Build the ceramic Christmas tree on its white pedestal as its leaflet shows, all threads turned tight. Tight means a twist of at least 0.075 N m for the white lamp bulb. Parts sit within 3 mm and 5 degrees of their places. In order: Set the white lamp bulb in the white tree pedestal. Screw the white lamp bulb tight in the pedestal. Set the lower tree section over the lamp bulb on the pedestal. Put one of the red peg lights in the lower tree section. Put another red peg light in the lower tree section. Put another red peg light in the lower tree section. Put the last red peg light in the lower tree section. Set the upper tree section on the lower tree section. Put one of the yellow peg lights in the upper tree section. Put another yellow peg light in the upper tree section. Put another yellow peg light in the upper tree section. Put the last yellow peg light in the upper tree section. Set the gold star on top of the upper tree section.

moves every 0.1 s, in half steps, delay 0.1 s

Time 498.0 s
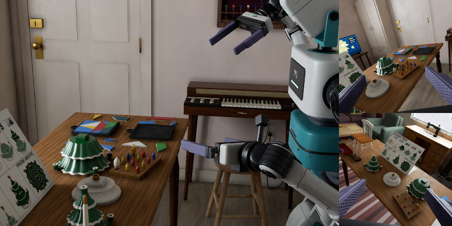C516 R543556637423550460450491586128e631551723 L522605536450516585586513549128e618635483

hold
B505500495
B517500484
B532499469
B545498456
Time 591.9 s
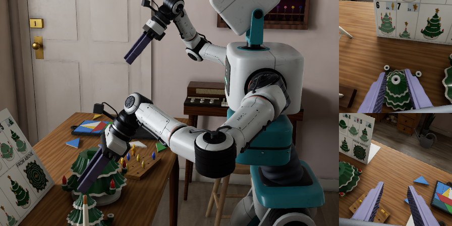C516 R459574666437577489482500598052e529571724 L438636529442581490483500599040e522589476

L500500500
L500500500500500500461
hold
hold
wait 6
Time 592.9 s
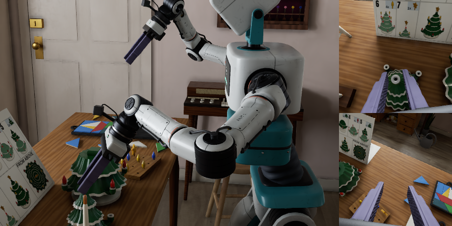C516 R459574666437577489482500598052e529571724 L438636529442581490483500599021e522589476

hold
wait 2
L501482502
L501460504500502500500
L495434518500510500500
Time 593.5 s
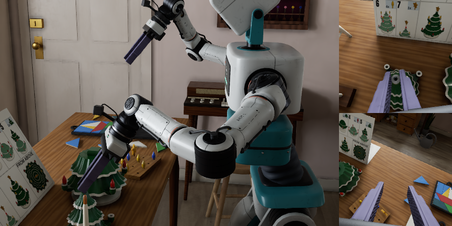C516 R459574666437577489482500598052e529571724 L439635529442581490483500598017e522589476

L496420534500520500500
L495410544501526502500
L493406548499530503500
L495406554499532503500
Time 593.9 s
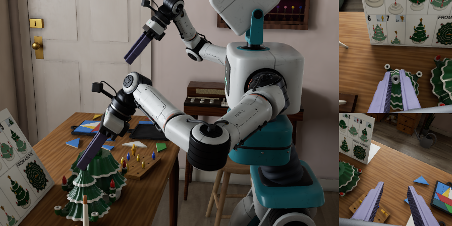C516 R459574666437577489482500598052e529571724 L438617537442582499499500600018e516583478

L494410561501532502500e466468525
L497418569501532502500e464468529
L499426579501534504500e461474535
L500440588499536503500e460476541
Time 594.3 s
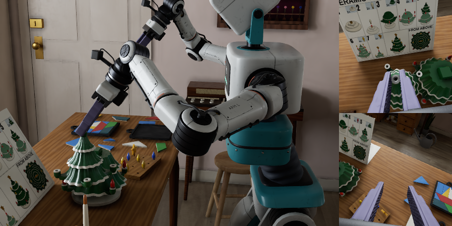C516 R459574666437577489482500598052e529571724 L437600549444582512520500598018e510578483

L503454596501536502500e459484546
L506470597501532502500e461490550
L505482592501530502500e466492546
L504488572501524502500
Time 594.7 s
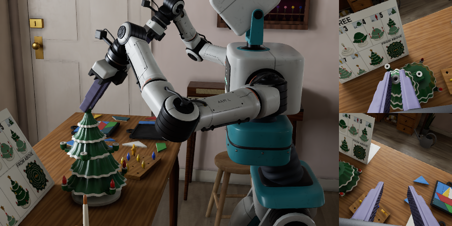C516 R459574666437577489482500598052e529571724 L437590569448581526545500589018e501574494

L506498546501514502500
L503498522501506502500
hold
hold
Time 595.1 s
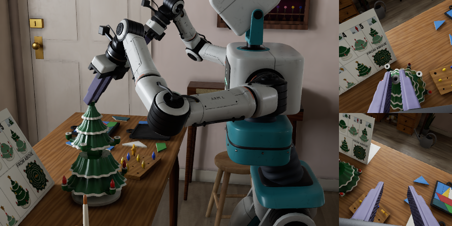C516 R459574666437577489482500598052e529571724 L438589580451581533556501583018e497573499

hold
L500506512
L501514523500498500500
L501522531500496500500
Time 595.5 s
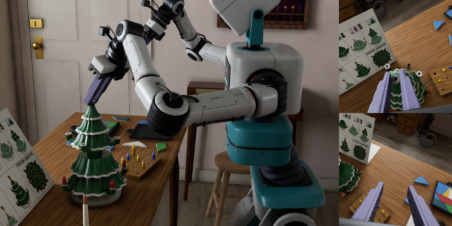C516 R459574666437577489482500598052e529571724 L438591583451581532556500583018e496574501

L501524531500494500500
L501522521
L501518509
L501516502
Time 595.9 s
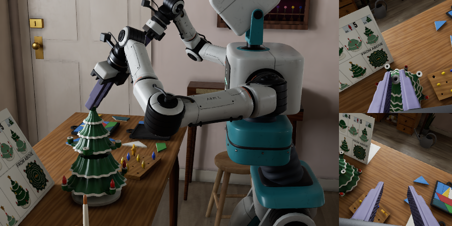C516 R459574666437577489482500598052e529571724 L438596587450581531553501585018e494576504

L500516500
L500516500
L500514500
hold
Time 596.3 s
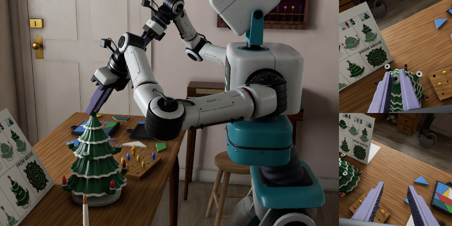C516 R459574666437577489482500598052e529571724 L438600588450581531553500585018e495578503

L502502499
hold
hold
L500498500
hold
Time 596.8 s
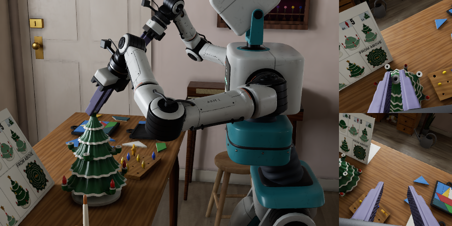C516 R459574666437577489482500598052e529571724 L438600587450581531553500585018e495578503

hold
hold
L500500500500500500515
hold
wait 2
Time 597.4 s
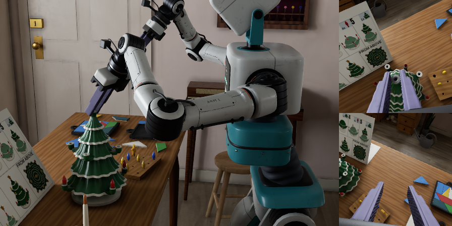C516 R459574666437577489482500598052e529571724 L438600587450581531553500585033e495578503

hold
hold
L500486500
L504470502
L518468512500502500500
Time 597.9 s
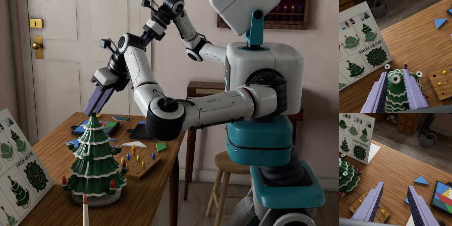C516 R459574666437577489482500598052e529571724 L438598587450581531553500585033e494576504

L533476524500506500500
L551490541500512500500
L563506557500516500497
L565530563500518500500
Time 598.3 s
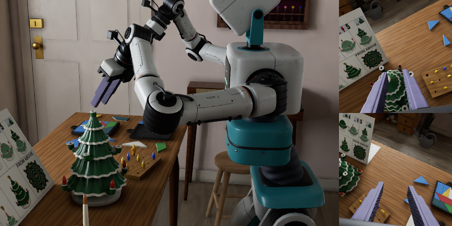C516 R459574666437577489482500598052e529571724 L445594593452581534557500582033e493575506

L561552560500518500500
L554568558502518499500
L547576553502516499497
L540580550500516500500
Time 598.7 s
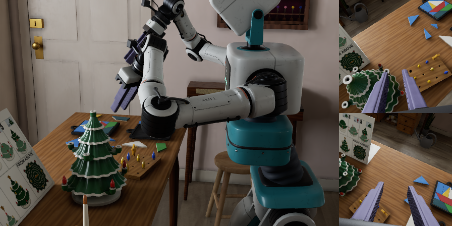C516 R459574666437577489482500598052e529571724 L459606608457581540569500573027e491583512

L538584547500516500500
L537586545500514500500
L533586543500514500500
L533586543502514499500
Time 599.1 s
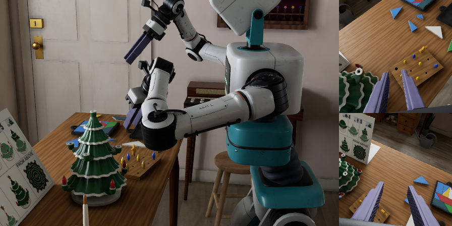C516 R459574666437577489482500598052e529571724 L467625618461581545576501565027e492593517

L532588541502514499500
L531584540500512500500
L526574536500512500500
L521556529500510500500
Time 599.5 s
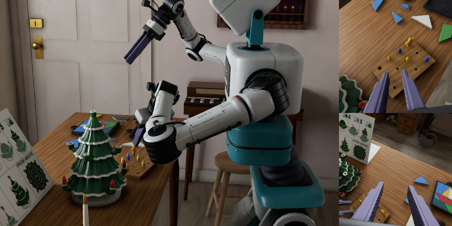C516 R459574666437577489482500598052e529571724 L473641626466581548582500558027e494601520

L514538517
L508518509500502500500
hold
hold
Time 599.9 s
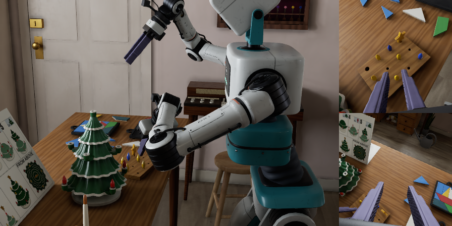C516 R459574666437577489482500598052e529571724 L477650631468581549584500554027e495606523

L493510504
L490522511
L492530513
L492532513502500499500
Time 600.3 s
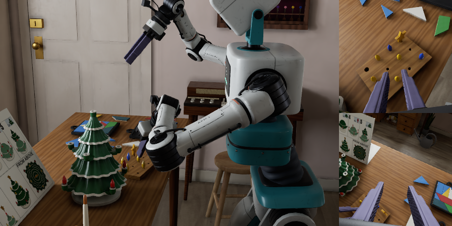C516 R459574666437577489482500598052e529571724 L475654632469581549584500554027e496608524

L495532508e504508502
L498532501
L499526498
L500524500
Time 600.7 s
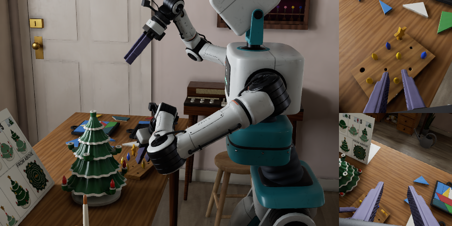C516 R459574666437577489482500598052e529571724 L474660633469581550584499554027e496609525

L500514500
hold
hold
L500498500500500500473
hold
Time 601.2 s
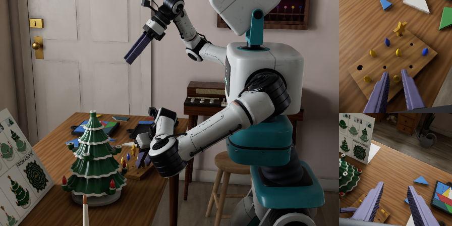C516 R459574666437577489482500598052e529571724 L474663633469581550584499554027e497611525

hold
hold
hold
hold
L500482500
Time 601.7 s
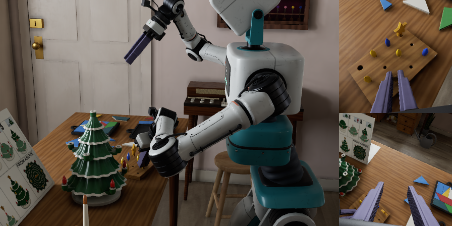C516 R459574666437577489482500598052e529571724 L474663633469581550584499554012e497611525

L500462500
L499450498
L496442498
L487432487500502500500
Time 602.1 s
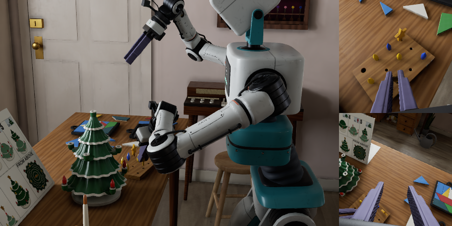C516 R459574666437577489482500598052e529571724 L474654633469581550584499554012e495606525

L475424476500504500500
L466418470500506500500
L461416466500506500500
L454416466500506500500
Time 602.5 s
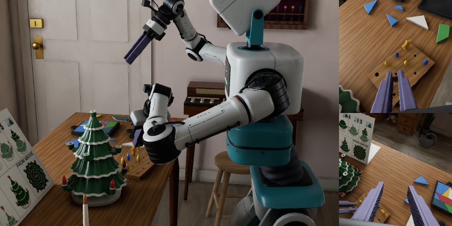C516 R459574666437577488482500598052e529571724 L468637628470581551586500551012e492596519

L449418466500506500500
L442424466499506498500
L435430466500506500500
L428438463500504500500
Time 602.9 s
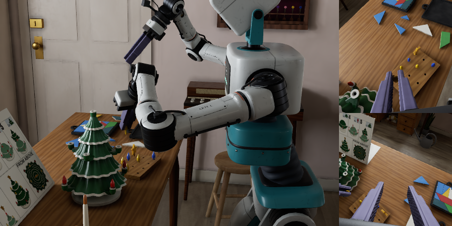C516 R459574666437577489482500598052e529571724 L457619620473581552588499547012e491587515

L424444461498504501500
L419452460499506503500
L417462457501506502500
L417474449500504500500
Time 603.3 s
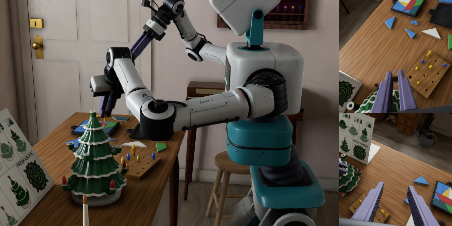C516 R459574666437577489482500598052e529571724 L442609613475581553590500543012e490582514

L421484444498504501500
L433498434498506501500
L448512424501506502500
L474526419501506502500
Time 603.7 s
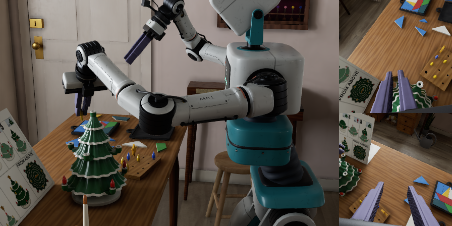C516 R459574666437577489482500598052e529571724 L424605598478581554592499538012e490579513

L498534425
L510530443498504501500
L513522465
L509510485
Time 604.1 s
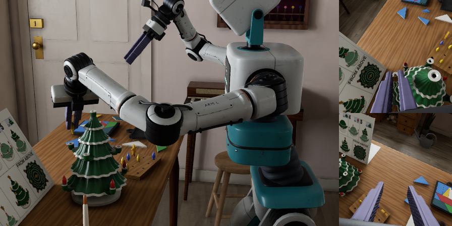C516 R459574666437577488482500598052e529571724 L423611584479581555593500536012e494583505

L502502496499500498500
L500500500
hold
L498502501
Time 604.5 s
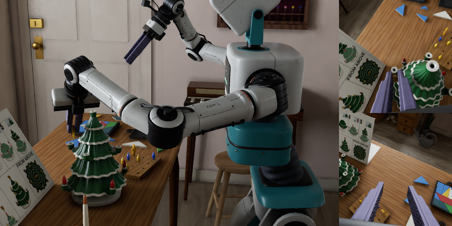C516 R459574666437577489482500598052e529571724 L424613582480581555594500535012e495583504

L495508510
L489516524
L484522534
L480524539
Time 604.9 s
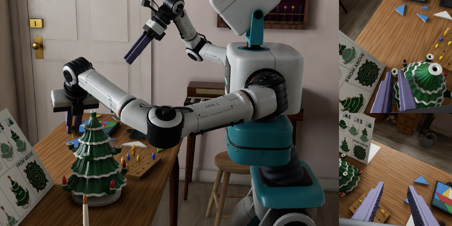C516 R459574666437577489482500598052e529571724 L423614585480581555594500535012e494584506

L485524529
L491522515
L496520505
L498520501
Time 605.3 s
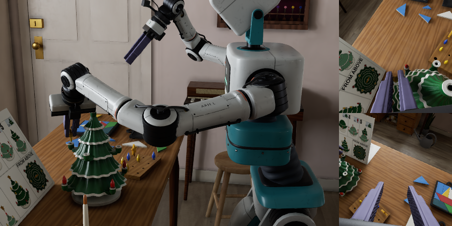C516 R459574666437577489482500598052e529571724 L420619591480581555594500535012e492585511

L500518500
L500516500
hold
hold
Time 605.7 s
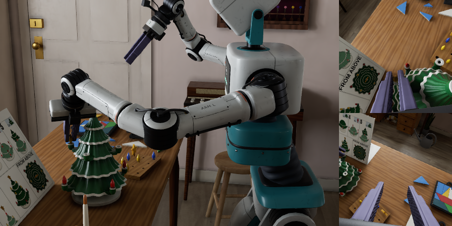C516 R459574666437577489482500598052e529571724 L419623591480581555594500535012e492587511

L500500500
hold
L500500500502500499510
L500500500502500499507
hold
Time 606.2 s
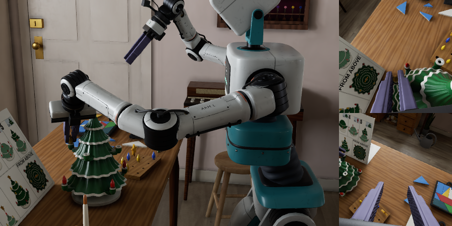C516 R459574666437577489482500598052e529571724 L419624591480581555594499535012e492587511

hold
hold
hold
hold
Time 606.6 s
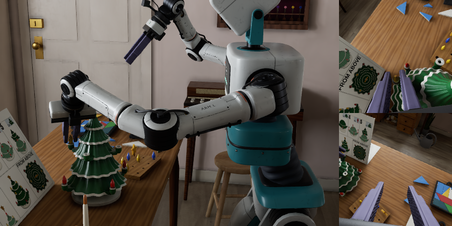C516 R459574666437577489482500598052e529571724 L419624591480581555594499535019e492587511

hold
L502480499
L501460502
L499450513
L502450525
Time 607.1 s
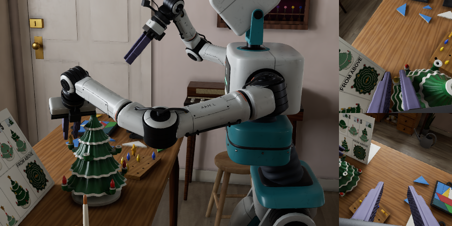C516 R459574666437577489482500598052e529571724 L420618592480581556594499535019e491584512

L513448546500498500500
L531452561500496500503
L557468565501496502500
L578482561501496502504
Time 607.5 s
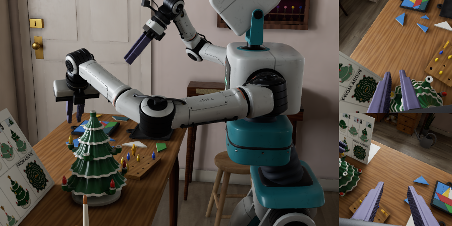C516 R459574666437577489482500598052e529571724 L423609601479581555593499536019e489580516

L589500552503496501500
L591514548503496501500
L590530546
L586540547502498499503
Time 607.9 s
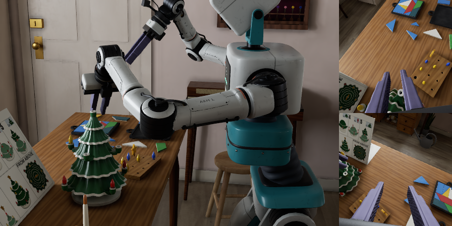C516 R459574666437577488482500598052e529571724 L444609614476580555592500540023e491583514

L579552548503496501500
L571562549503496501500
L558570553
L549576556502498499500
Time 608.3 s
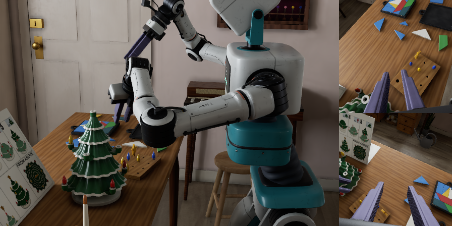C516 R459574666437577489482500598052e529571724 L459619623474579556591500543026e491588515

L540580557502496499500
L533582557501496502500
L526582555501496502500
L520576549
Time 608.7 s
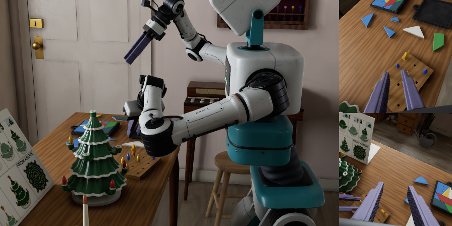C516 R459574666437577489482500598052e529571724 L468639638472578556589500545026e492601527

L512558537
L509538525501498502500
L505518511
L502506503
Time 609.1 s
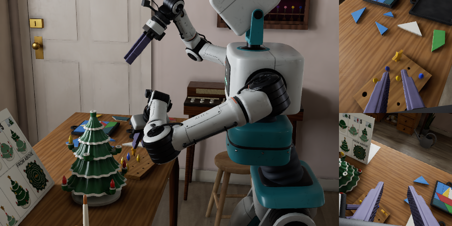C516 R459574666437577489482500598052e529571724 L471649645471578556589500546026e493606533

hold
hold
L496510505
L492522513
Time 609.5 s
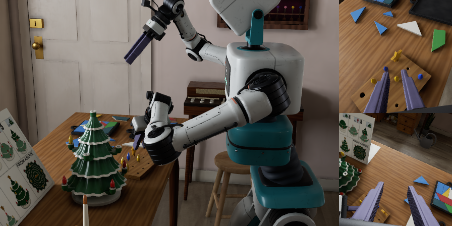C516 R459574666437577489482500598052e529571724 L471651645470578556589500546026e494606533

L491530515501502497500
L494532513
L497532507
L499532503
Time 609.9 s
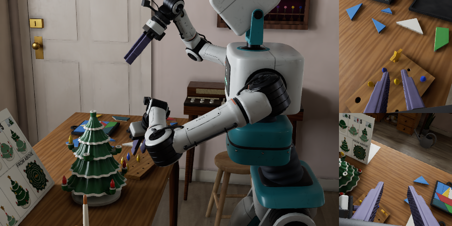C516 R459574666437577489482500598052e529571724 L469658648472578556589499546026e495609536

L500528500
L500524500
L500514500
L500504500
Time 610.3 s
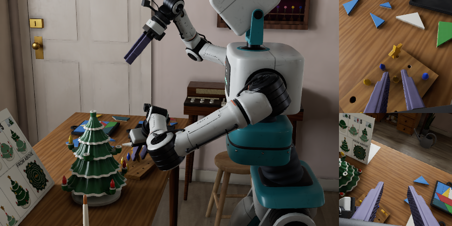C516 R459574666437577489482500598052e529571724 L469663648472578556589499546026e496611536

hold
L500500500500500500474
hold
hold
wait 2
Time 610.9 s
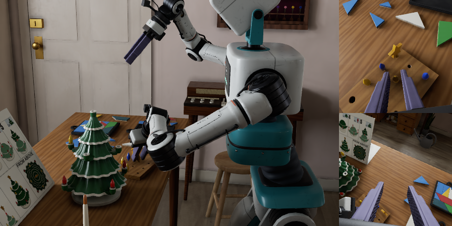C516 R459574666437577489482500598052e529571724 L469663648472578556589499546012e496612536

hold
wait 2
L500480500
L500462500e487476499
L499450498
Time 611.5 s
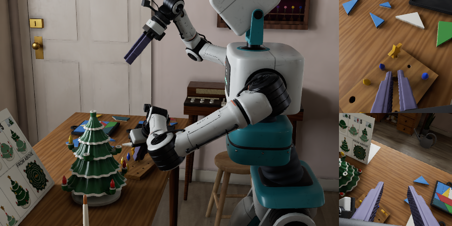C516 R459574666437577489482500598052e529571724 L469661648472578556589499546012e496611536

L499446491500498500500
L499448472500490500500
L496452450498484501500
L494446432500478500500
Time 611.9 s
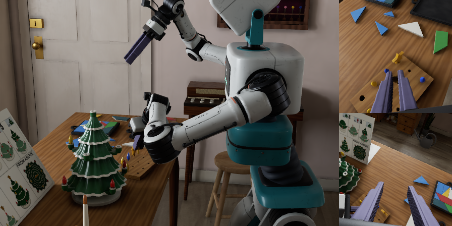C516 R459574666437577488482500598052e529571724 L469650645470578555587499549012e493606533

L495442422500474500500
L493442416499472498500
L494442413499472498500
L494442413499470498500
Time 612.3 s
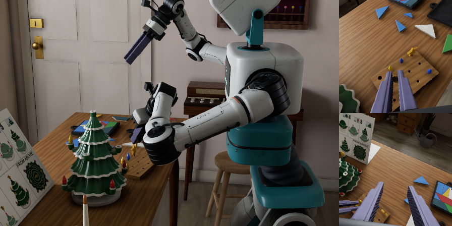C516 R459574666437577488482500598052e529571724 L468638629460577549577499564012e493602523

L491442413497470499500
L488444412498470501500
L485446412500470500500e506464455
L481448409499468498500
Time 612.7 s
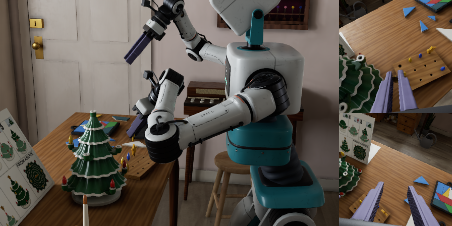C516 R459574666437577488482500598052e529571724 L466623607449577538559499581012e495594510

L476452408499468498500
L464458409499466498500
L454466411499464498500
L441478421498466501500
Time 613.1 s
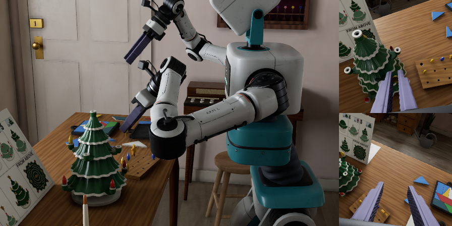C516 R459574666437577488482500598052e529571724 L460613587442578524537499593012e498588500

L437492433498470501500
L448500453500478500500
L464502471500486500500
L482502488
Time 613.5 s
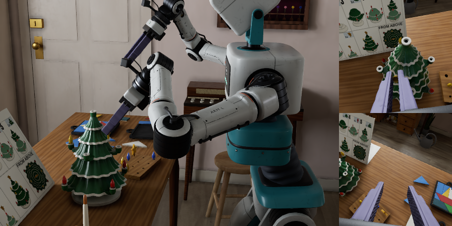C516 R459574666437577489482500598052e529571724 L448611575439578512518499598012e499587497

hold
hold
hold
L500500500
L497502499
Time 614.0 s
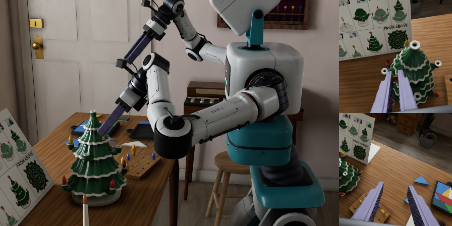C516 R459574666437577489482500598052e529571724 L447612574438578511517499599012e499587497

L486508493
L471516485501498502500
L458522480
L450526475
